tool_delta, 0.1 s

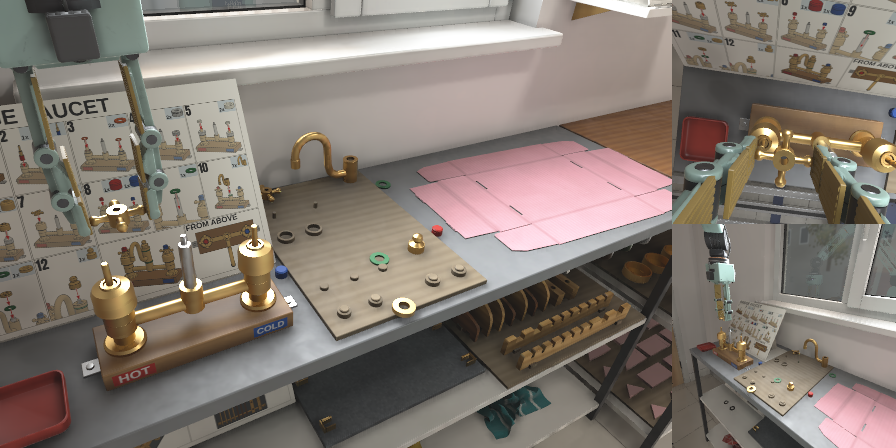R -227 296 463, 2 100 1, 87 -2 49, 58. Camera 1303, 3 56 83, 100 -5 0

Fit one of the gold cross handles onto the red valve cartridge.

R492477510502500500492
